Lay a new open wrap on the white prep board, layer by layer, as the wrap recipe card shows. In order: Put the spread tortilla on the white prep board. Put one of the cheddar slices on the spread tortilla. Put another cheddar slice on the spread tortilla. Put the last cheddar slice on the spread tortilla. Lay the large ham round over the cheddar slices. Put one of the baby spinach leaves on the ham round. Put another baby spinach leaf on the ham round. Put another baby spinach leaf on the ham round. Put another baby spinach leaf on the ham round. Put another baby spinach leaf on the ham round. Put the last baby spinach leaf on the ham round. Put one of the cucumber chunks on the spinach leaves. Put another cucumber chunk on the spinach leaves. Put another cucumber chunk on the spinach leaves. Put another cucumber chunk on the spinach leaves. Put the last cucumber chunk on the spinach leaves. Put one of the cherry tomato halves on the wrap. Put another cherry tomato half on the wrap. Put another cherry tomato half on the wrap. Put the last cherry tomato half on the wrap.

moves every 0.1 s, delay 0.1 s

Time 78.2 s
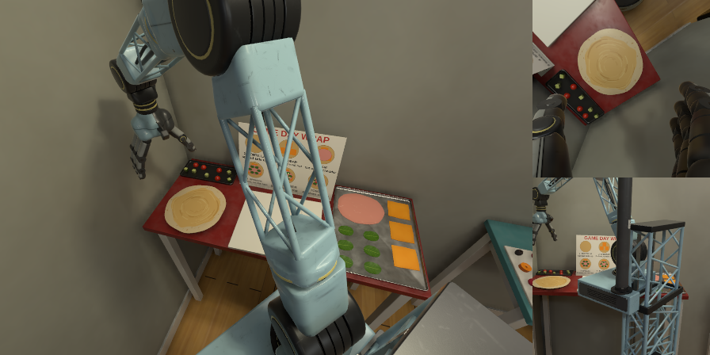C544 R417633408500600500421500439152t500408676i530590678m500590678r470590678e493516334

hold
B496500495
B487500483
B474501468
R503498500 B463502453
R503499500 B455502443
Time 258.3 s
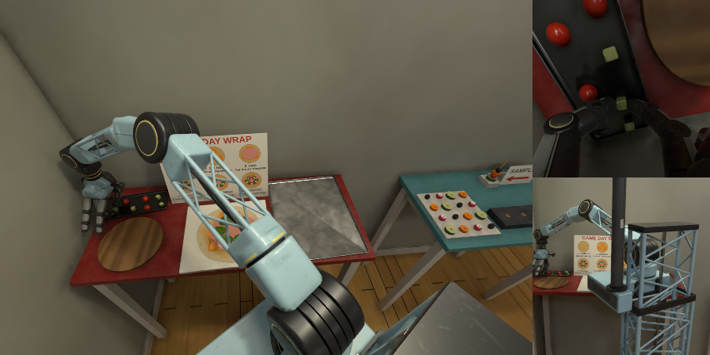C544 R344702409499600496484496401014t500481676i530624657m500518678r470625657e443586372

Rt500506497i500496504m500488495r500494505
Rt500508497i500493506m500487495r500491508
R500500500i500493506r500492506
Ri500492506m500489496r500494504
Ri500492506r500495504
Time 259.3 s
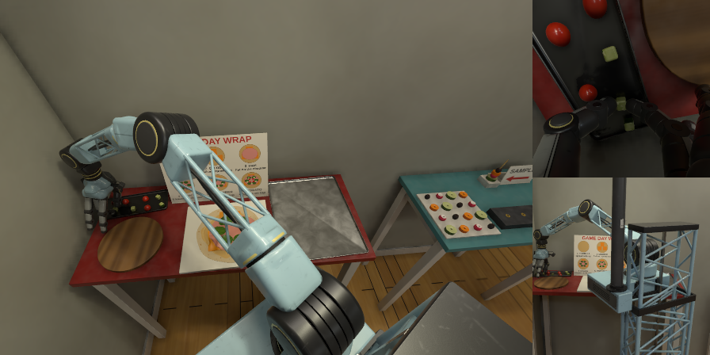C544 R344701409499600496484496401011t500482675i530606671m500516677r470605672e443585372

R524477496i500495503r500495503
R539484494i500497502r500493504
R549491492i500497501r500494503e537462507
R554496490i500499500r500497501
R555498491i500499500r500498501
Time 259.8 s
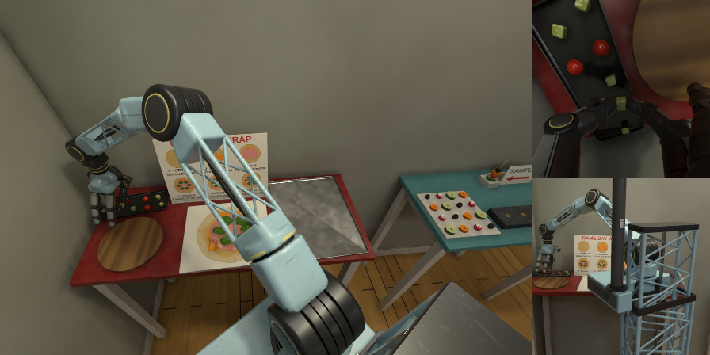C544 R358691406499600496484496401011t500482675i530599675m500516677r470599675e456568373

R555498490i500498501r500498501
R555498490
R556498491
R556498492
R555498493
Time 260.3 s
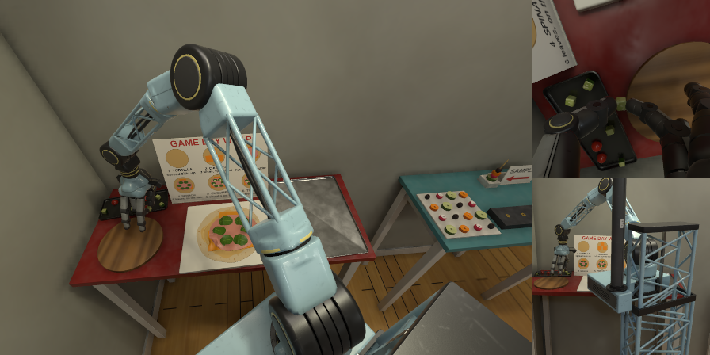C544 R388690401498600497483496401011t500482675i530596676m500516677r470596676e475550372

R555498493
R555497494
R556497495
R556498496
R556498496
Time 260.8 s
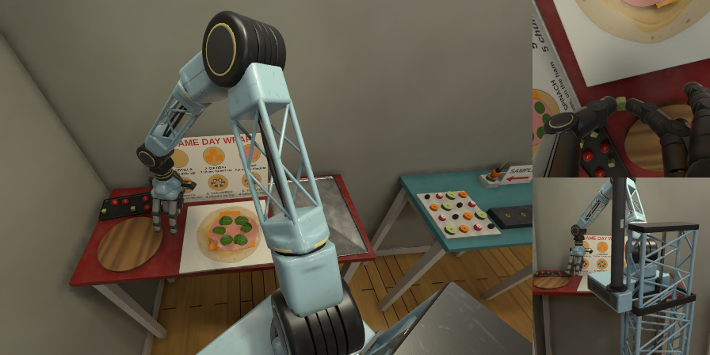C544 R418689398498600496483496401011t500482675i530596676m500516677r470596676e494537368

R556498497
R556498498
R556498498
R556498498
R555498498
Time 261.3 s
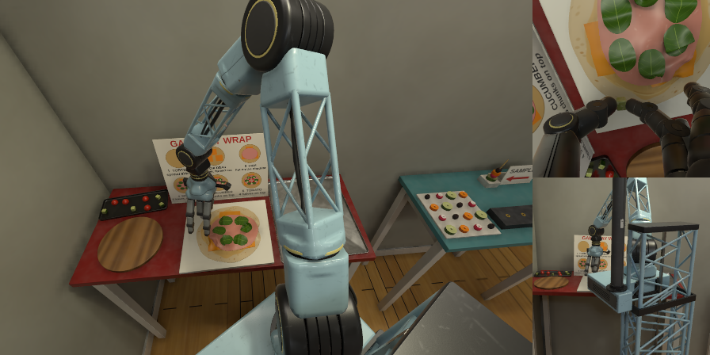C544 R448688396498600496483496401011t500482675i530596676m500516677r470596676e512528362

R555499498
R546504499
R532513499
R516520500
R506523501
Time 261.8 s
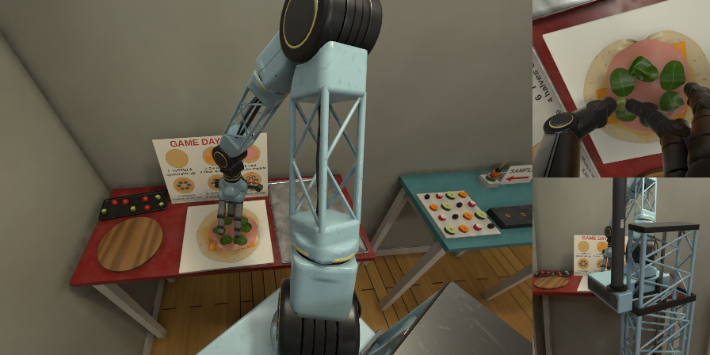C544 R473690395498600496483496401011t500482675i530596676m500516677r470596676e525525359

R501518500t500504499m500494498
R500508500t500499500m500499500
Rm500501500
Rt500499500
Rt500499500m500501500
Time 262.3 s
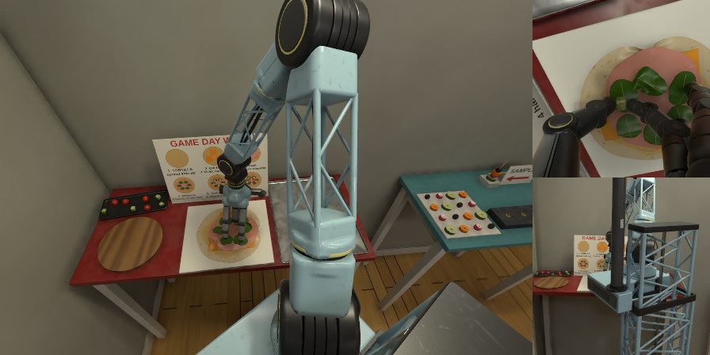C544 R475697395499600496483496401014t500480676i530596676m500517678r470596676e523528363

hold
Rt500497500m500503500
hold
Ri500507497m500502500r500507497
Ri500517490m500501500r500517490
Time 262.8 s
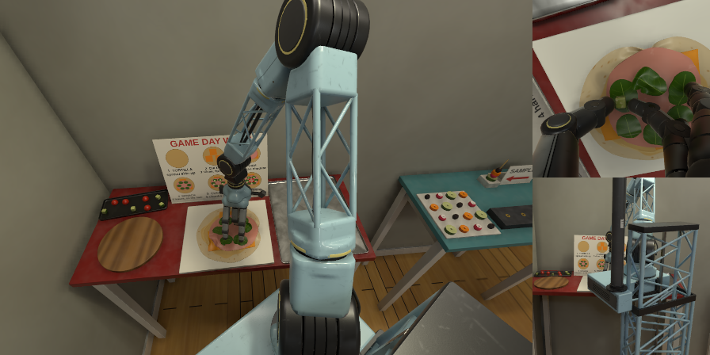C544 R475697395499600496483496401019t500478676i530596676m500520678r470596676e523528363

Rt500499500i500521487m500501500r500521487
Rt500499500i500518487r500518487
Rt500499500i500512490r500512491
Ri500507494m500501500
Ri500505496r500505496
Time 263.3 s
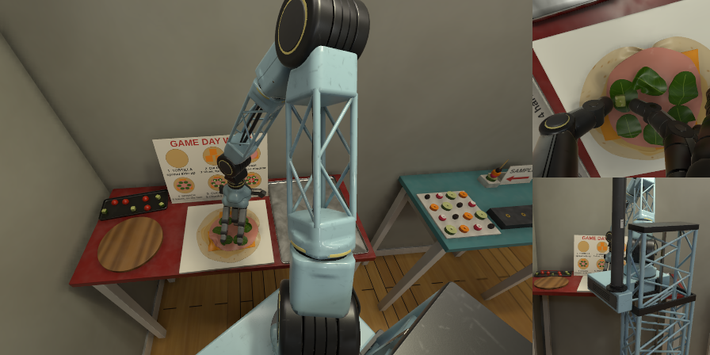C544 R475697395499600496483496401022t500476676i530619661m500521678r470618663e523528363

R497493500r500504496
R491481501500499500500i500501499
R477479502500498500500t500498500m500501500r500504497
R460488503500497501500
R447497504499496501500r500503497
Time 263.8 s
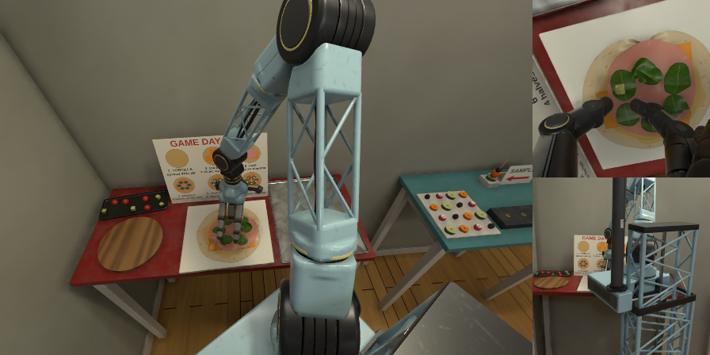C544 R470691396499600496485496401023t500476676i530624657m500522678r470622660e523526361

R443499505500496501500
R444499504500496501500
R444499504500495501500
R445499505500495502500
R445499505501496502500
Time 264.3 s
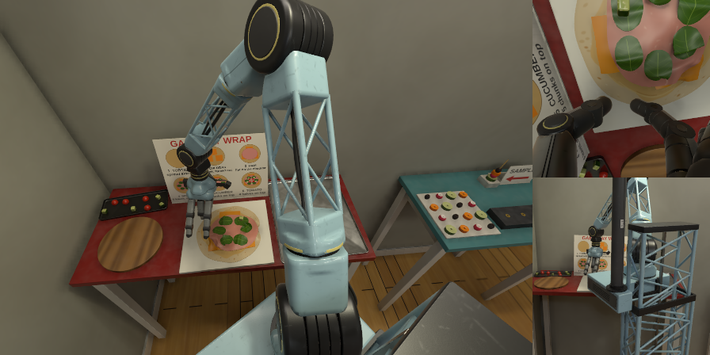C544 R441690398498600495493495400025t500474676i530624657m500523678r470624657e509532367

R445499504501496502500
R444499504500496501500
R445499505500496501500
R445499505501496502500
R444499504501496502500
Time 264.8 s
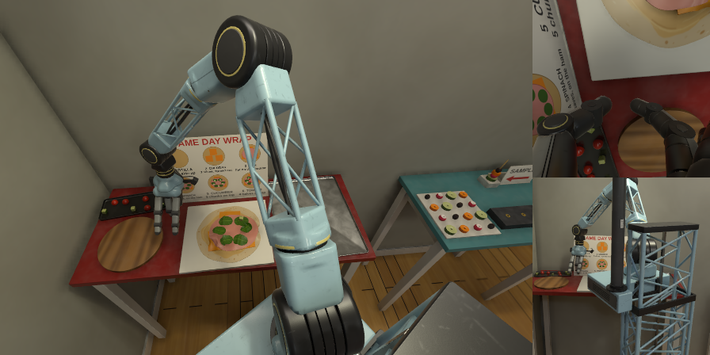C544 R411690400497600494501494400025t500474676i530624657m500523678r470624657e494542373

R445499504500496502500
R445499505500496502500
R445499505501496502500
R445499504501496502500
R445499504501495502500
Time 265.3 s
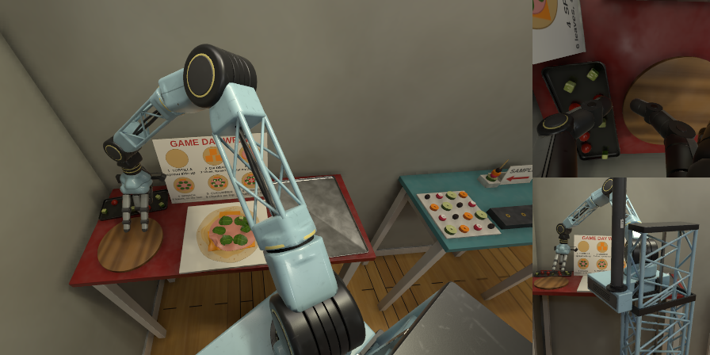C544 R381689403495600494508494401025t500474676i530624657m500523678r470624657e476555377

R445499505501495502500
R445499505501496502500
R444501504501497502500
R445505504501497501500
R450508504501498501500
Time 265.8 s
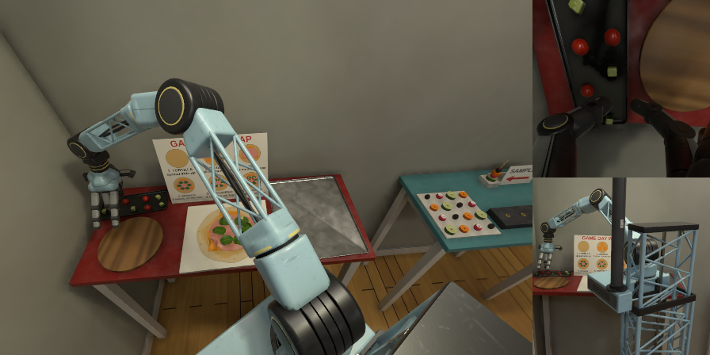C544 R352689405493600494517495402025t500474676i530624657m500523678r470624657e457572377

R459510504
R474507503
R489503501501500501500
hold
hold
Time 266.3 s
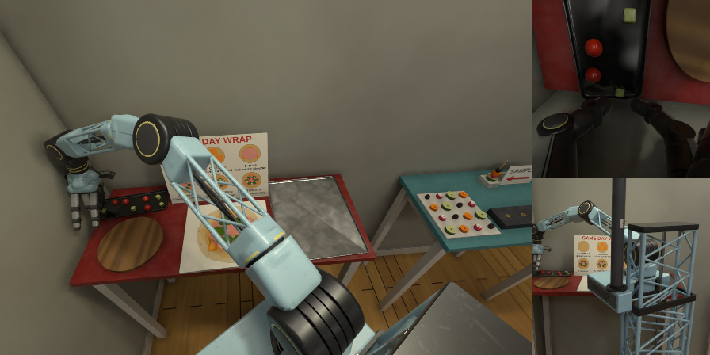C544 R334692407493600494518495402025t500474676i530624657m500523678r470624657e442588373

hold
R501508500
R502514501
R501517501
R500515501
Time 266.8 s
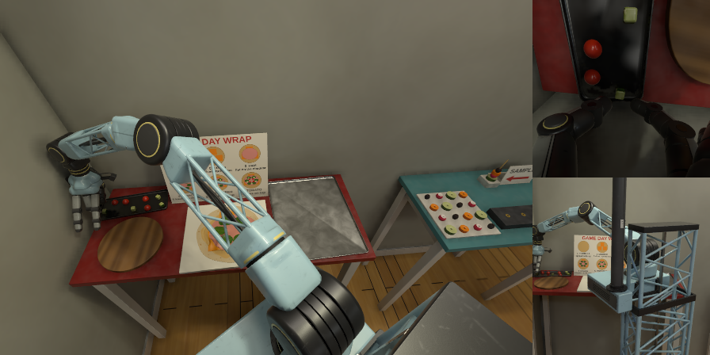C544 R334695407492600494519496402025t500474676i530624657m500523678r470624657e442589373

R500514500
R501513500
R501508499
hold
R500502499t500503500m500497500
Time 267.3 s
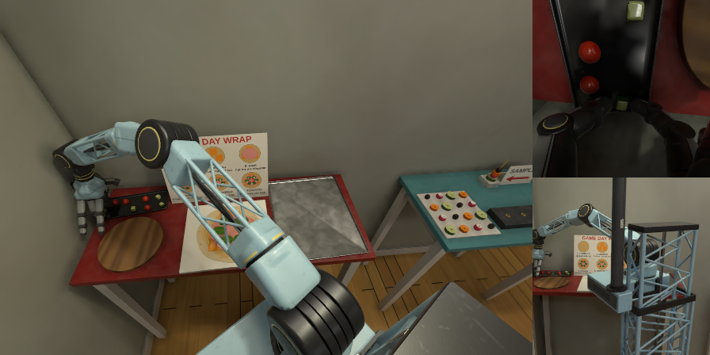C544 R334702407492600494519496402025t500475675i530624657m500523678r470624657e441592374

Rt500504500m500495500
hold
Rt500504500m500495500
Rt500504500m500495500
Rm500495500
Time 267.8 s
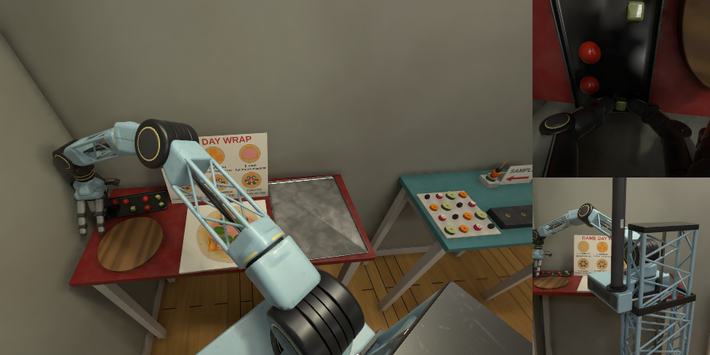C544 R334702407492600495519496402017t500477675i530624657m500518678r470624657e441592374

Rt500504500m500499500
Rt500502499i500499501m500496498r500499501
Rt500505498i500494505m500491496r500494505
R500502499t500507497i500493506m500487494r500493506
Ri500492506m500488495r500492506
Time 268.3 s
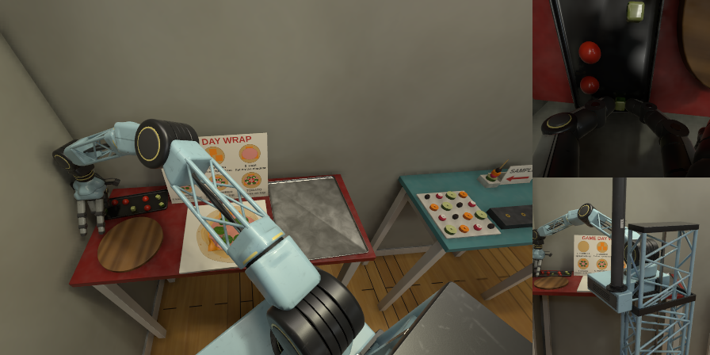C544 R334702407492600495519496402012t500479675i530623658m500515678r470623658e441592374

Ri500492506r500492506
Ri500492506m500489496r500492506
Ri500492505r500492505
Ri500492505r500492505
R500495499i500492505r500492505
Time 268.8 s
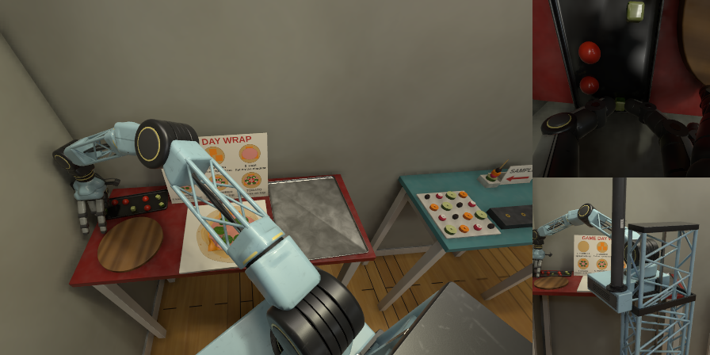C544 R334702407492600495519496402011t500480675i530610668m500514677r470610668e441592374

R500484499i500492505r500492505
R507476499500501500500t500507498i500492504r500492504
R520475498500503500500
R534482497500505500500i500495502r500495502
R545490496499506500500
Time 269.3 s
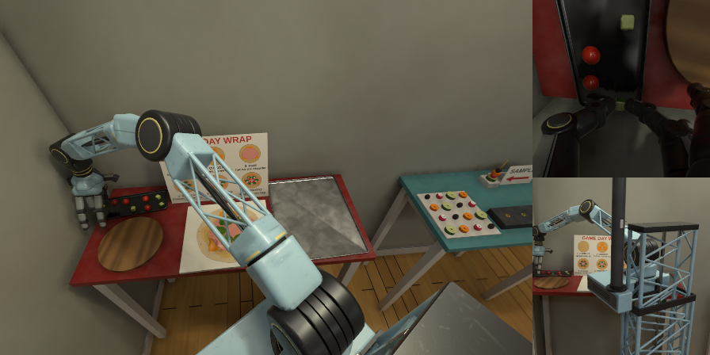C544 R338694406492600495517496401011t500480675i530598675m500514677r470598675e446584374

R551496495499507500500e539463509
R553497494499507499500e539465507
R554497494499507499500
R553497494499507499500
R553498494499508499500
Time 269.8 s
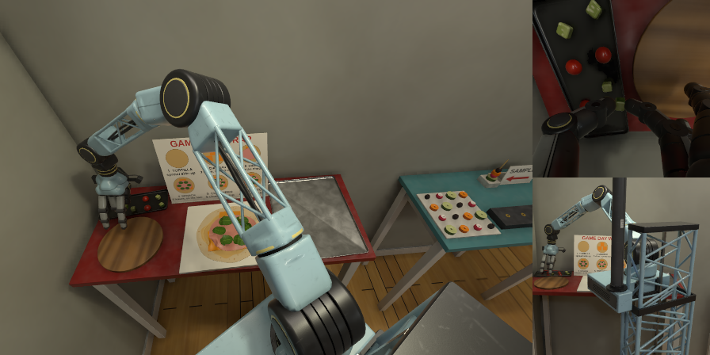C544 R364691403491600496504496400011t500480675i530596676m500514677r470596676e465563377

R553498494499508499500
R553498495499507499500
R553498495499507499500
R553498495499507499500
R553497494499507499500
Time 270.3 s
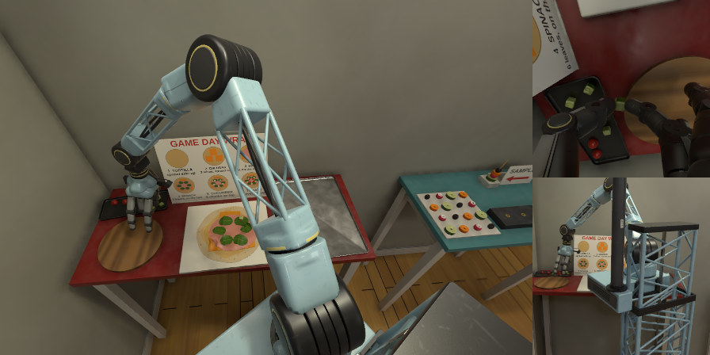C544 R392690400491600497489496401011t500480675i530596676m500514677r470596676e483547373

R553497494499507499500
R553498494499508499500
R553498494499508499500
R553498494500507499500
R553498495500507499500
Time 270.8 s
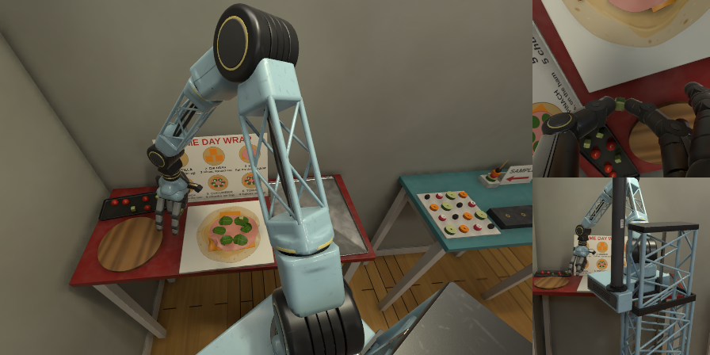C544 R421689397492600497475495403011t500480675i530596676m500514677r470596676e499535367

R553498494499507499500
R552499495499507499500
R551500495499507499500
R542505495500506499500
R528513497500504499500
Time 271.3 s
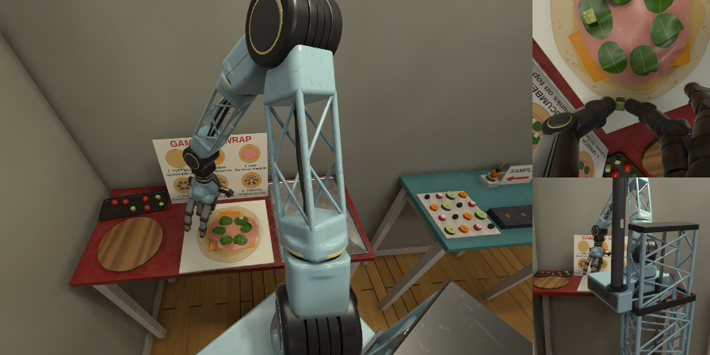C544 R449688395492600498463495407011t500480675i530596676m500514677r470596676e513526359

R513520498
R504523500
R501517499t500503499m500494498
R500508500t500499500m500499500
R500501500m500501500
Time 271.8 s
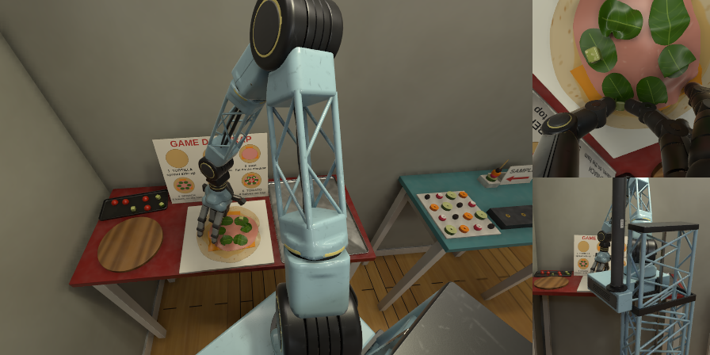C544 R457697394492600498459496409011t500480675i530596676m500514677r470596676e513529363

hold
Rt500499500m500501500
hold
Rt500497500m500503500
hold
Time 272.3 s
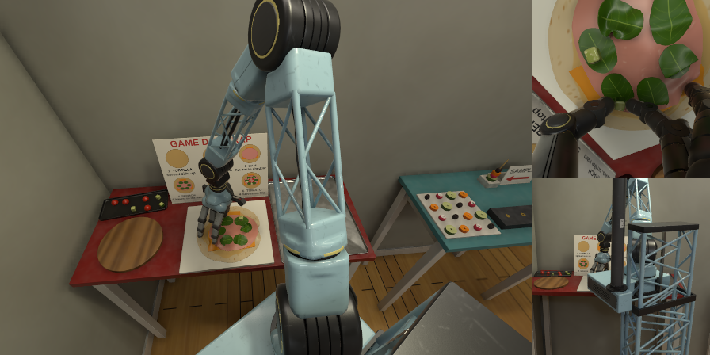C544 R457698394493600499459496409015t500478675i530596676m500516678r470596676e512529363

Ri500505498m500503500r500505497
Ri500515492m500503500r500515492
Ri500517490m500503500r500520488
Ri500516490r500519488
Ri500514490r500513490
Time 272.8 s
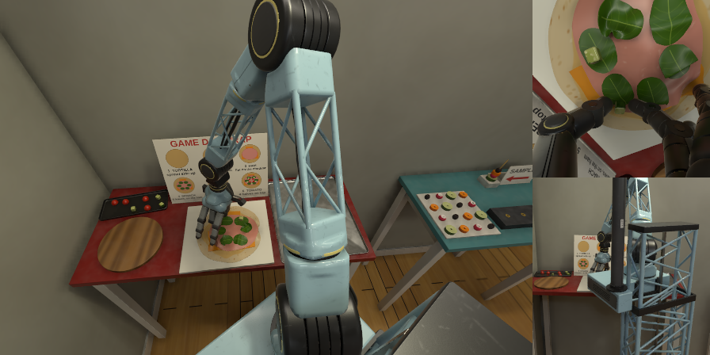C544 R457698394493600499459496409022t500476675i530608669m500521678r470609669e512529363

Ri500511492m500501500r500509493
Ri500507494
R498493500500501500500
R494482501500502500500i500502498
R482479503500506500500t500499500i500504497m500501500
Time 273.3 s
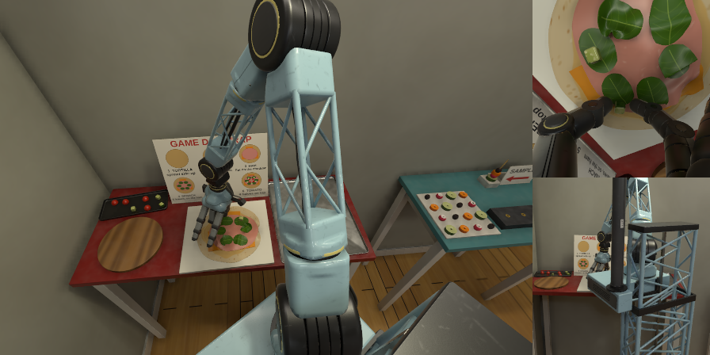C544 R457697394493600499459496409023t500476675i530622659m500522678r470624657e513528362

R465487505500513499500r500500499
R452496508499517499500i500502498
R448499509499518499500r500501499
R450498509500518498500
R450498508500518498500
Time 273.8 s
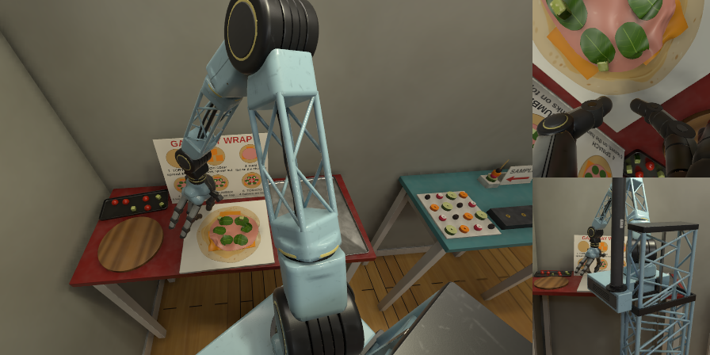C544 R439691397494600499439496421025t500475675i530625657m500523678r470624657e501529360

R448498508500517499500
R450499509500517499500
R450498509501518499500
R449499508501518499500
R449498508501517499500
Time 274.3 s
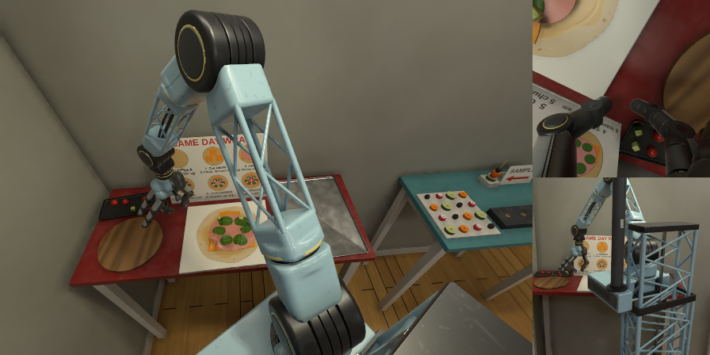C544 R411690402497600500416498446025t500475675i530625657m500523678r470625657e480536360

R450498509500517499500
R450499509500518499500
R450500509500518499500
R449502508501516499500
R450504508501513499500
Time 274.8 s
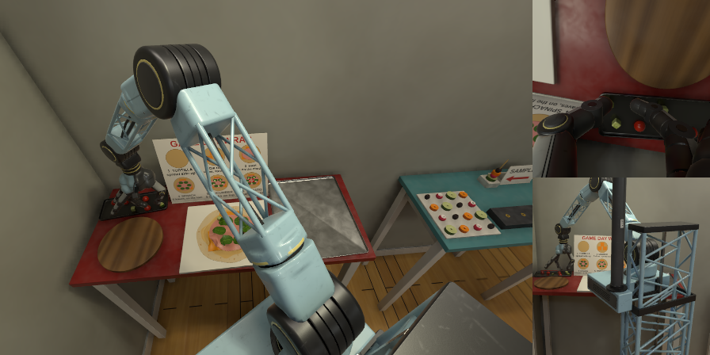C544 R384689406501600500403501477025t500475675i530625657m500523678r470625657e461548360

R455507508501508500500
R463509507
R476507505
R489503502
hold
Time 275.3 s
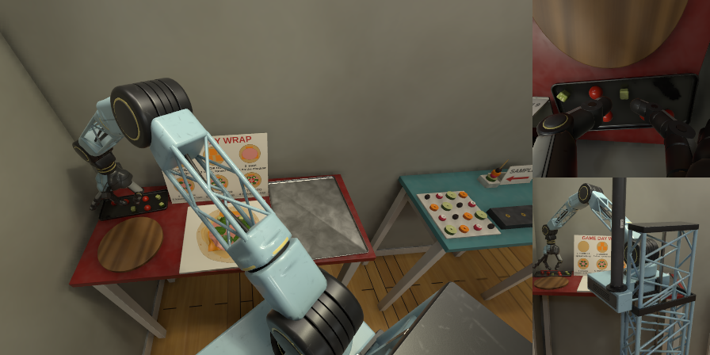C544 R362693410502600500400502490025t500475675i530625657m500523678r470625657e446563360

R501499500500500501500
hold
R501504500
R501511500
R501516500
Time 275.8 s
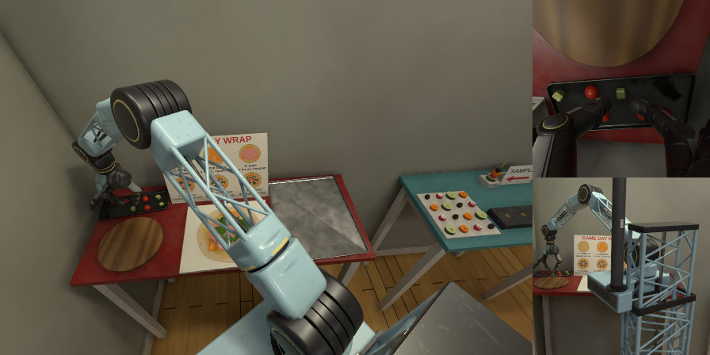C544 R362693410501600500400501490025t500475675i530625657m500523678r470625657e446563360

R500516500
R500514500
R500513500
R501510500
hold
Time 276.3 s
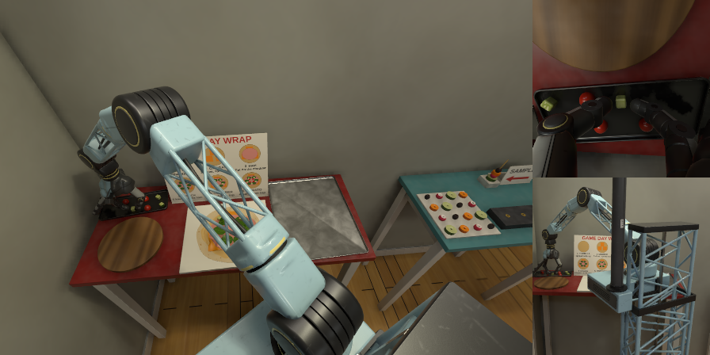C544 R362701410501600500400501490025t500475675i530625657m500523678r470625657e444567362

R501501500
Rm500499500
Rt500504500m500496500
hold
Rm500496501
Rt500504501m500496501
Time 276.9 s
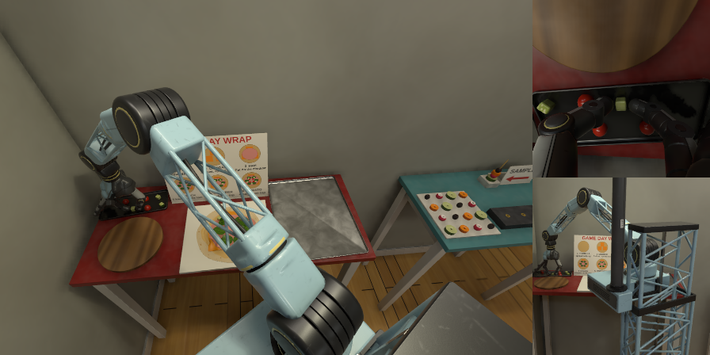C544 R362702410501600500400501490020t500477675i530625657m500521678r470625657e444568362

Rm500496500
Rt500504500m500495500
Rt500501500m500499500
Rt500503499i500498502m500495498r500498502
Rt500506497i500493506m500490496r500493506
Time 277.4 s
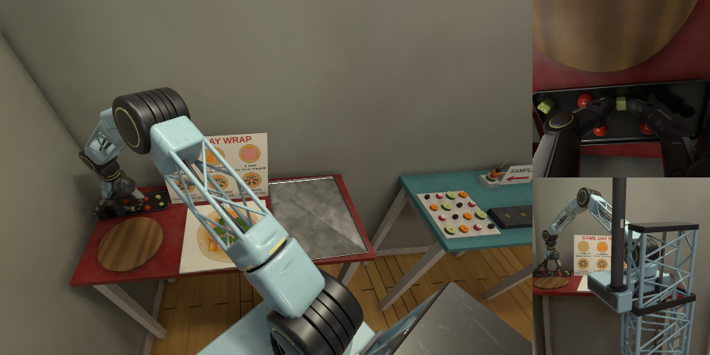C544 R362702410501600500400501490013t500481676i530625657m500517678r470625657e444568362

Rt500509497i500493506m500487495
Rt500508497i500492506r500492506
Ri500492506r500492506
Ri500492506r500492506
Ri500492505r500492505
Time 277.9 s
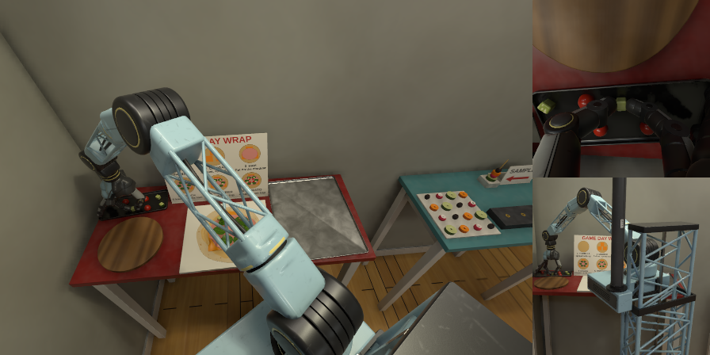C544 R362702410501600500400501490011t500482675i530615665m500516678r470615665e444568362

R500499500i500492505r500492505
R500489500i500492505r500492505
R502478499i500492505r500492505
R512474497
R525478494
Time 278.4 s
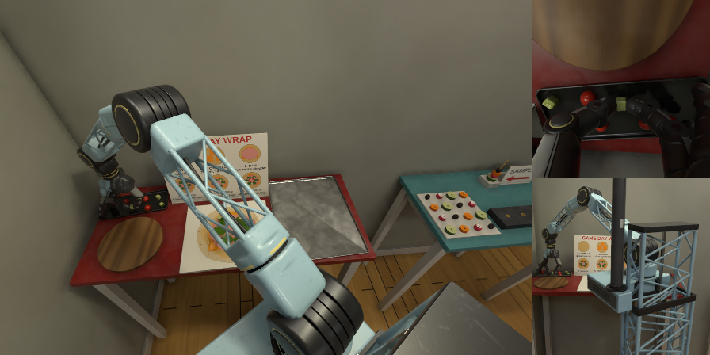C544 R362698410501600500400501490011t500482675i530603673m500516678r470603673e445565361

R539486491
R548493487499500501500
R551497486
R552498487
R552498486500500500500
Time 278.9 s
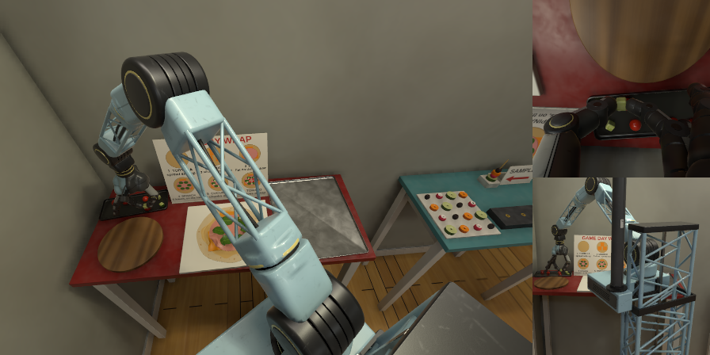C544 R383691405500600500400500490011t500482675i530600675m500516678r470600675e459548358

R552498486
R552498486499500500500
R551498487
R551498487499500500500
R552497486
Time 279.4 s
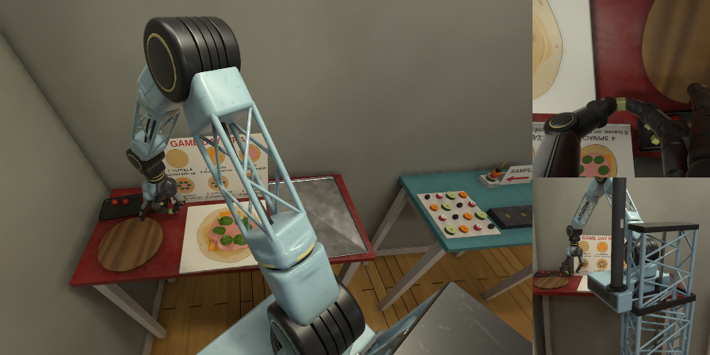C544 R411690397499600500400499490011t500482675i530600675m500516678r470600675e474534354

R552498486499500500500
R552498487
R552498487500500500500
R552498487
R552498486499500500500
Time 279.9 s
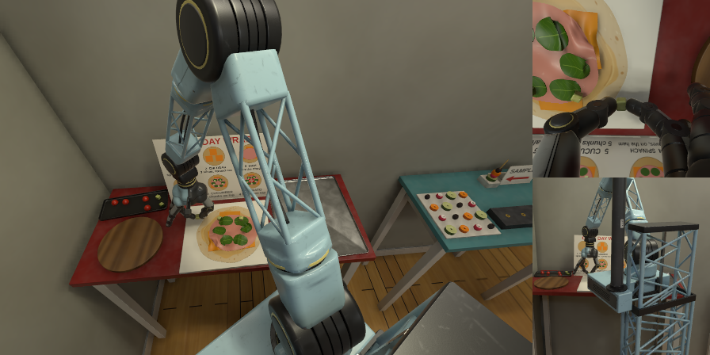C544 R439689390497600500401497490011t500482675i530600675m500516678r470600675e490524348

R552498487499500501500
R552498487
R552498486
R551499487
R548502488
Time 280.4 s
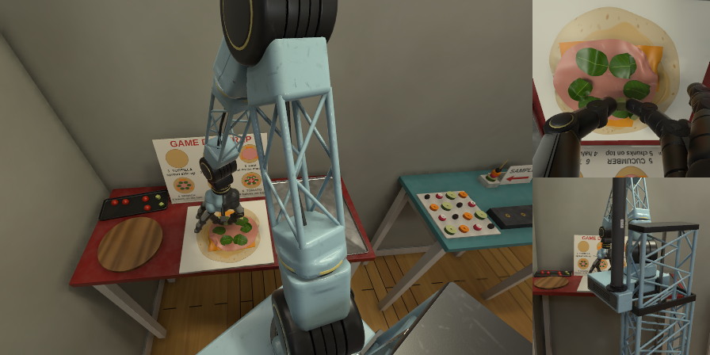C544 R467688383496600500401496490011t500482675i530600675m500516678r470600675e506517343

R535509491499500500500
R520517494
R508522498
R502521499t500506498i500499500m500491497r500499500
R500512500t500502499i500499500m500497499
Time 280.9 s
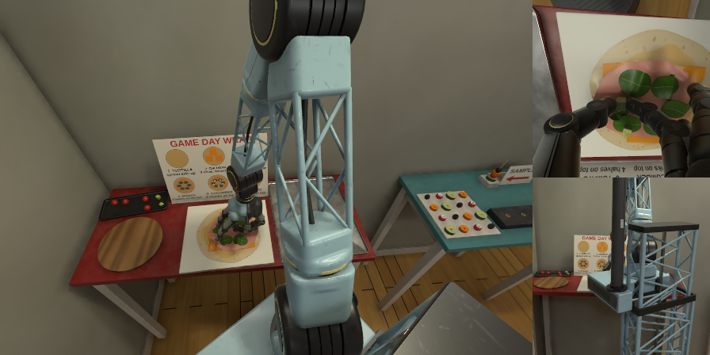C544 R483694379495600499401495490011t500482675i530600675m500516678r470600675e513518346

R500504500t500499500i500501500m500501500r500501500
Ri500501500r500501500
Rt500499500
Rt500499500m500500499
Rt500497500m500503500
